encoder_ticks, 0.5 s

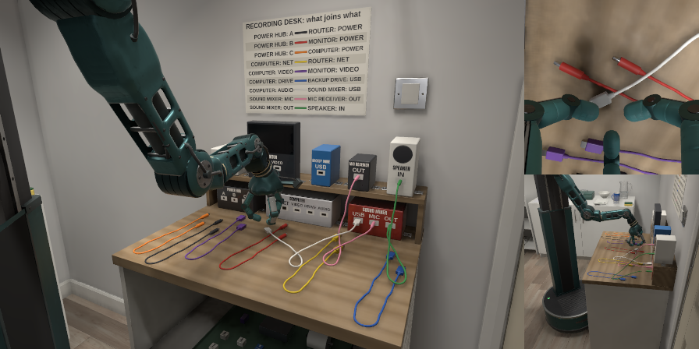R joints -56 25 73 -13 -60 -160, 384 405 40, 0 0 -100, -78 -62 0, 31, tips 0 -24 137, 20 12 136, -20 12 137. Torso joints 730. Base. Camera 213 -501 430, 17 95 -26, 98 -18 -2
1416,2330,2879,1903,1368,223,31,0,-24,137,20,12,136,-20,12,137,730,0,0,2048

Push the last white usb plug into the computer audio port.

1427,2348,2757,1894,1473,247,31,0,-23,137,20,12,136,-20,12,137,730,0,0,2048
